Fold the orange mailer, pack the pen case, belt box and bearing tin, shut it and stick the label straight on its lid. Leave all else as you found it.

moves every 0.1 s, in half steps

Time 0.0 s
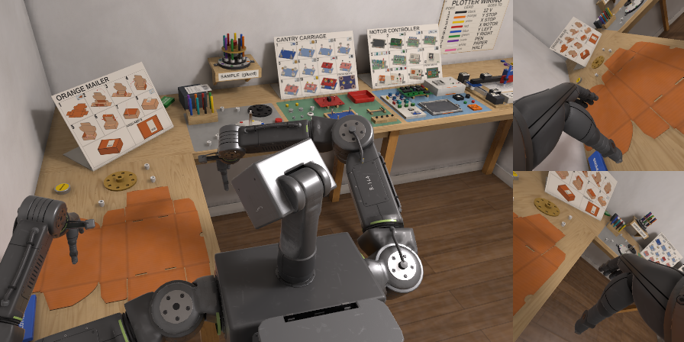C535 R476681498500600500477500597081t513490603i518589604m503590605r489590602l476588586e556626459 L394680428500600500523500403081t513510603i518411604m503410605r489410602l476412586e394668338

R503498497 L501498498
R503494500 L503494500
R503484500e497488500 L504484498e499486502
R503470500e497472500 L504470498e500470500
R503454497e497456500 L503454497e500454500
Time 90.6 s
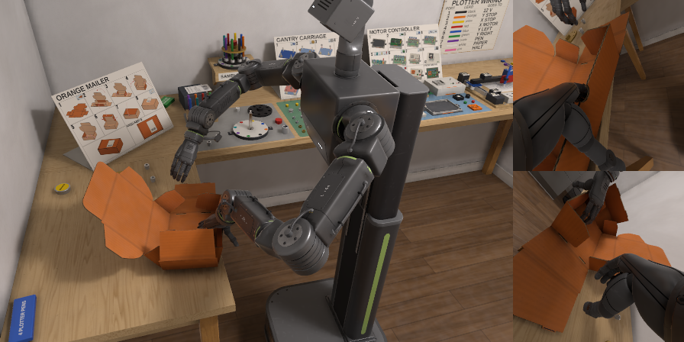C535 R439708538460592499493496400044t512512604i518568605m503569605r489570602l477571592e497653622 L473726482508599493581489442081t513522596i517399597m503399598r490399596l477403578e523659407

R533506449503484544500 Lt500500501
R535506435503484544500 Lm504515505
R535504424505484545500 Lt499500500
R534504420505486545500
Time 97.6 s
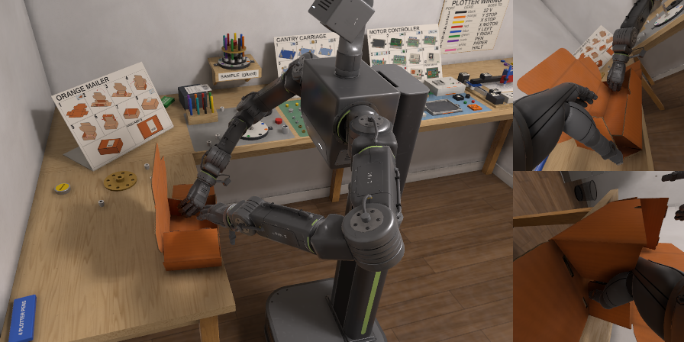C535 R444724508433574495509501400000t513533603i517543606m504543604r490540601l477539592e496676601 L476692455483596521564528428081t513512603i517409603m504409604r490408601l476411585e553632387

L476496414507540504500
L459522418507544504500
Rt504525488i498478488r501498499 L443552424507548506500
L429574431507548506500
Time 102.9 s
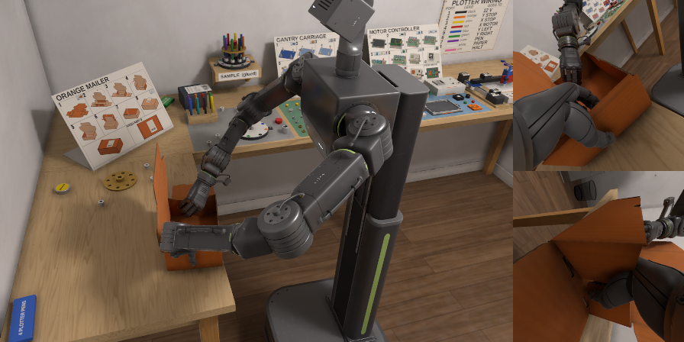C535 R444724508433574495508500400000t513533604i518543606m504543605r490540601l477539591e497677601 L456720460506600505502505400046t513488605i518431606m504429605r490437602l477436592e515648409

L502526499484502480500t500495500i500499500r500499500l500505500
L500530498491502477500t500495500
L499526496496500483500t500495499i500503500m500501500l500494500
L499514496t501484497i500510499m500505500r500502500
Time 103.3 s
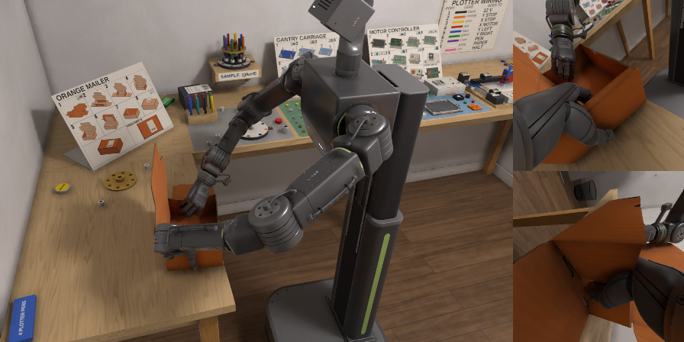C535 R444724508433574495508500400000t513532604i518543606m504543605r490540601l477539591e497677601 L457724459517599500502499400041t513483604i518431605m504429605r490434602l477437592e510650415

L501506496501500496500t500488498i500508500m500504500
L501502496500500498500i500507499
L501500496t500488497i500509499m500505499r500502500l499502500
L501500496t501487497i500510498m500505499r500502500l499504500
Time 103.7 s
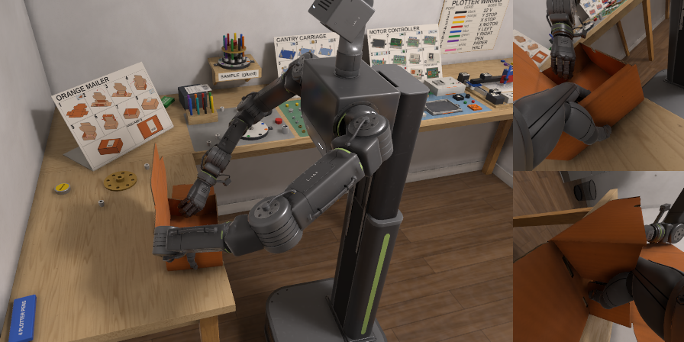C535 R444724508433574495508500400000t513533604i518543606m504543605r490540601l477539591e497677601 L457725458518598500502499400029t513477603i518437605m504435605r490437602l477434592e510650415

Rt504523490m499500500r500499499l502499499 L501500494t501486497l500505500
L503498495t501485496i500508499m500504500r500502500l500504500
L503498495t501485495i500507499m500504500r500502500l500503500
Rm501495497l500499500 L503498495t501484495i499508499m500505500r500502500l500503500
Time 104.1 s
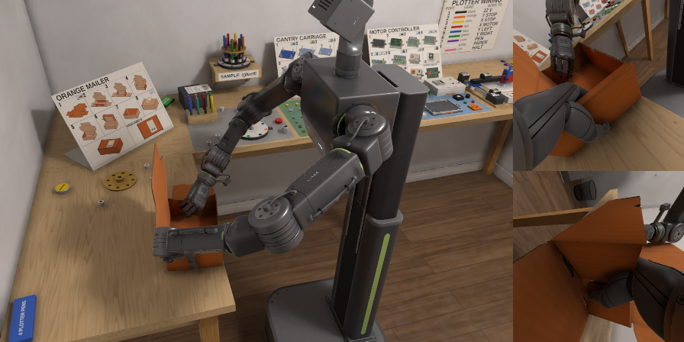C535 R444724508433574495508500400000t513532604i518543606m503543605r490540601l478539591e497677601 L457725456518598499502499400018t513472603i518443604m504440604r490439602l477439592e510650415

Lt502483494i499509498m500504499r500503500l500503500
Lt502483494i499509498m500504499l500503500
Lt502481493i500510497m500504499r500503499l500503500
Rm500497498 Lt502481492r500503499l500503500
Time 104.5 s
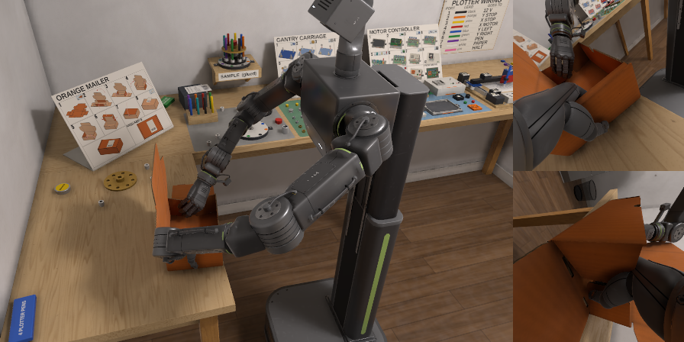C535 R444724508433574495508500400000t513532604i518542606m504542604r490540601l478539591e497677601 L457724456518598499502499400013t513470603i517445604m504445603r490442601l477443592e511650414

Lt502479491i500512497m500503500
Lt502482493i500510498r500501500
L501498504t501493498i500504499m500501500r500499500l500499500
L500498506t500501500i500499500m500499500r500498500l500498500
L500498508502500500500t500501500i500498500m500498500r500497500l500497500
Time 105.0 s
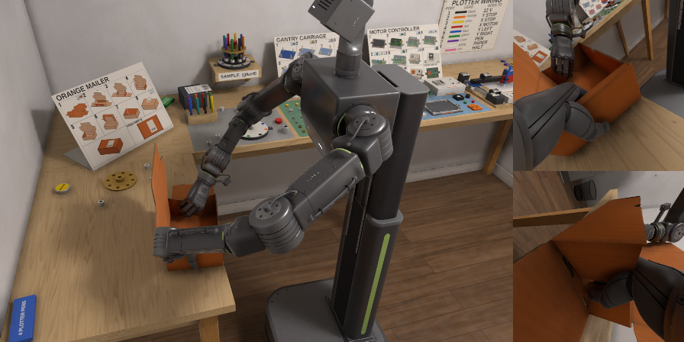C535 R444724508433574495508500400000t513532604i518542606m504542604r490540601l478539591e497677601 L457724456518598499502499400016t513473604i518444605m504445604r490443601l477443592e511650414

L500498508t500501500i500497500m500497500r500497500l500497500
L500498508500500502500t500500499i500498500m500497500r500497500l500497500
L500498508t500504499i500495500m500494500r500495500l500494500
L500498510500500502500t500509500i500491500m500491501r500493501l500492500
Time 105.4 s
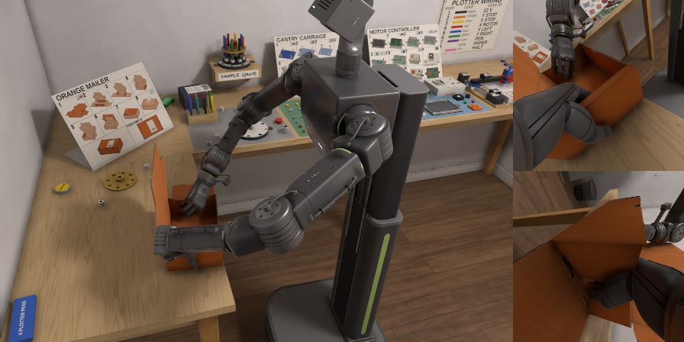C535 R444724508433574495508500400000t513532604i518542606m504542604r490540601l478539591e497677601 L457724458517598500502499400027t513479604i518439605m504439604r490438601l476438592e511650414

L500500510t499511500i500490500r500496501
L500502508500500500500t499510500i500492500m500495501
L501506504500500498500t499508500i500497500
L501506502i500502500m500499500
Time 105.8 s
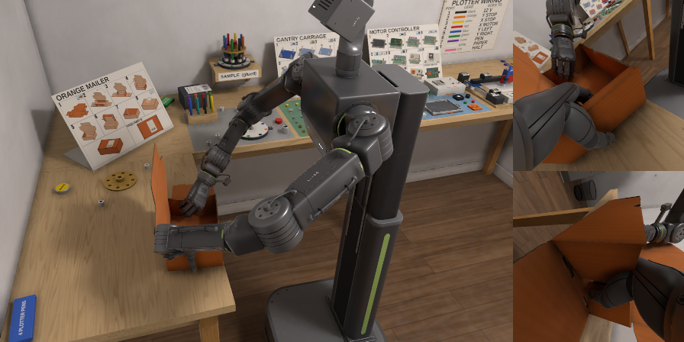C535 R444724508433574495508500400000t513532604i518542606m504542604r490540601l478539591e497677601 L457724459517598500502500400047t512490604i518430605m504433605r490435602l476433592e510650415

Lt500500501i500505500m500502500
L500506500499500498500t501485499i500506500m500503500r500502500l500502500
Lt502469494i500512499m500507499
L501504502t504459485i499520496m500510497
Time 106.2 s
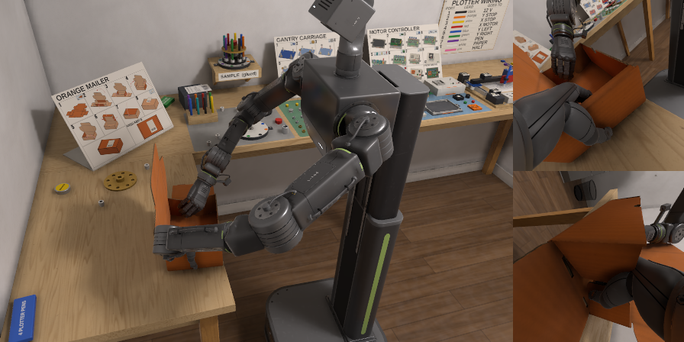C535 R444724508433574495508500400000t513532604i518542606m504542604r490540601l478539591e497677601 L457725458518598500502500400029t513479604i518438605m504437605r490436602l476435592e510651415

L501504504t502473490i499514497m500507498
Ri497477487m500498499r500500501l502499499 Lt501480494i500509498m500506499r500503500l500503500
Rm500499499r500500501l499500500 Lt499491498i501499500m500501501r500506500l500506500
Lt500483494i500504499m500502500r500507500
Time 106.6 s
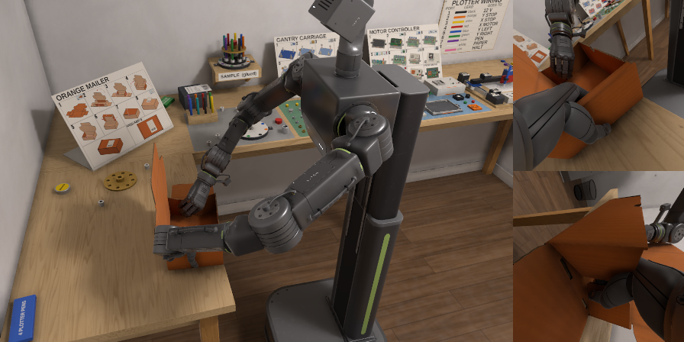C535 R444724508433574495508500400000t513532604i518542605m503542604r490540601l478538591e497677601 L457725458518598499502499400019t514476603i518445604m504444603r490440602l476439592e510651415

Rr500498499l499501500 L501500504t502470486i500511497m500505499r500504500
L500500502t502467483i500513495m500506498
L500500502t503465482i500514495m500508498r500502500l501503500
R502508500 L500500502t503465482i499514495m500507499r500505500l501505500
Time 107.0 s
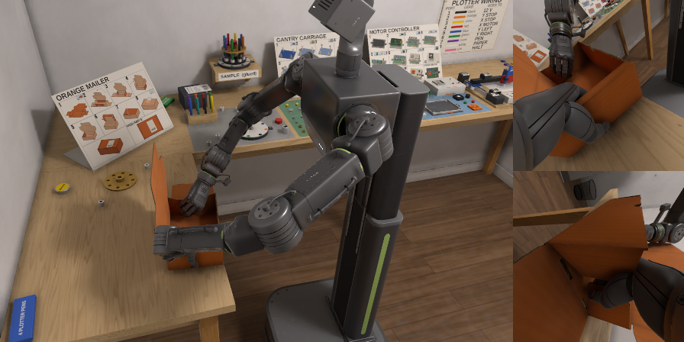C535 R444724508433574495508500400000t513531604i518542605m503542603r490539601l477539591e497677601 L457725458518598499502498400012t514472603i518448603m504449602r490444602l477442592e510650415

L500498500i499515495
Lt502466481l500503500
L500500498i500515494m500505498
Lm500505497
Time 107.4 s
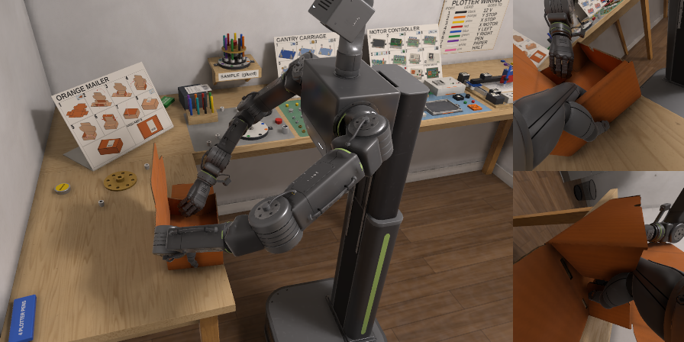C535 R444724509433574495508500400000t513531604i518542605m503542603r490539601l477539591e497677601 L457725457518598498501498400008t514470603i518449604m504450603r490448602l477446592e510650415

L500500498
L501500496
Lt502469482
L501500494m500505498
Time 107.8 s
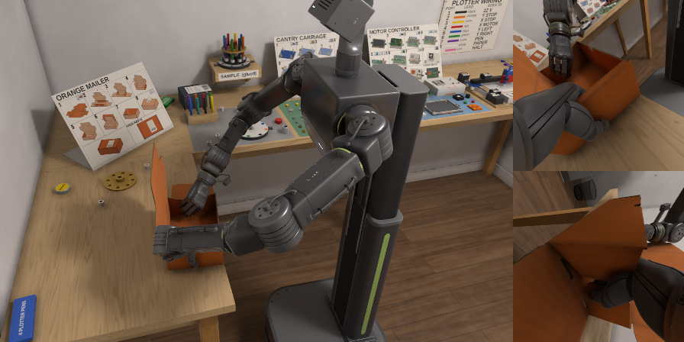C535 R444724509433574495508500400000t513532604i518542605m503542603r490539601l477539591e497677601 L457725457518598498501498400007t514469603i519450604m503451602r490448602l477446592e510650415

Ri497478488m500499500 L501500494
Lt502467481i498517493m501509497r500503500l500503500
Lr500504500l500504500
Li498517493
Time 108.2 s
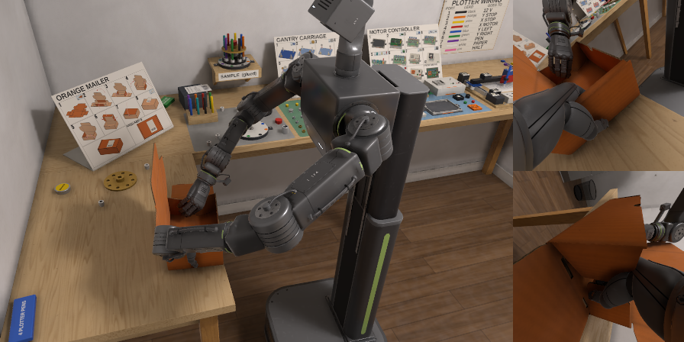C535 R444724509433574495508500400000t513532604i518542606m503542604r490539601l477539591e497677601 L457725456518598497501497400004t514468603i518451604m504452603r490451602l476449592e510650415

Lm500506498
hold
L501500496t502468481m500507497
hold
Rt503522490i497480490m500501500 Lt501470483i500514494
R502506499t502519492i497483491 L500506498503496495500t500476488i501510496m500505498
R502502499t502517494i498484493m500502501l500501501 L500510498504496491500t498481491i501508497m500504498
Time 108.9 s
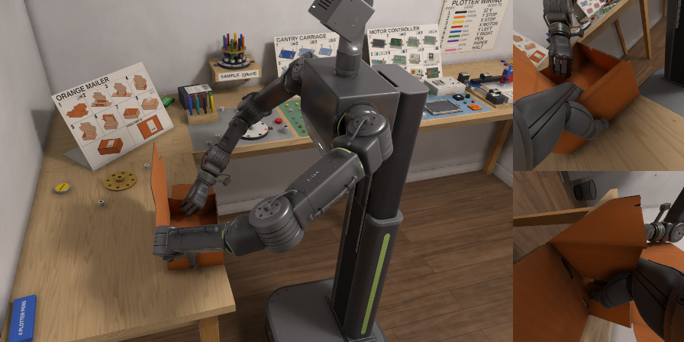C535 R444724509433574495508500400000t513532604i518542606m503543604r490539601l477539591e497677601 L457725456518598498501498400004t513468603i516451604m504452603r490452602l476450592e510650415

R503500497t502515494i498485493m500498499r500499500 L500514498505498489500t498484493m500503499
R501498496t502514495i498486494 L501518496505498489500t497485494i500506498
Rm500498499l500499500 L501522496503498488500t502484494i500505498m499500500
Rt501513496 L501526496t502485494i500504498
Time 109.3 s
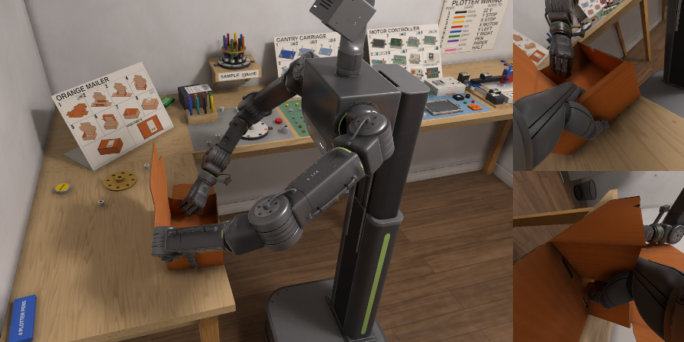C535 R444724509433574495508500400000t513531604i517542605m503542604r490540601l477540592e497676601 L457725457520598498501498400005t513469604i518451604m504452603r490452602l477450592e509651416

Rm501500500 L501526496t501486495i499503499
hold
R499502498t501514495i500488495 Lt500487495
Li500503499
hold
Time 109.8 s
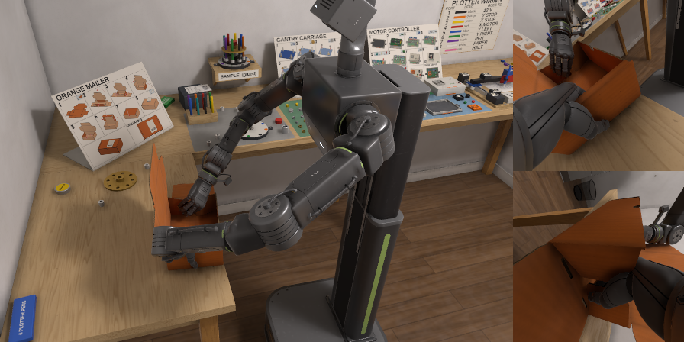C535 R444724509433574495508500400000t512530605i514541605m504542604r490539601l477539592e497677601 L457725457519598498501498400006t515469604i517451604m503452603r490452602l477450592e509651416

Lt500488495
hold
Lt500490496i500502499
R497498497 L505516497t500496499i500501500
R497494497 L504508499505496489500t500500501i500499500m500499500e496502507
Rt500514496 L506500500504496491500t500501500i500499500r500498500l500498500
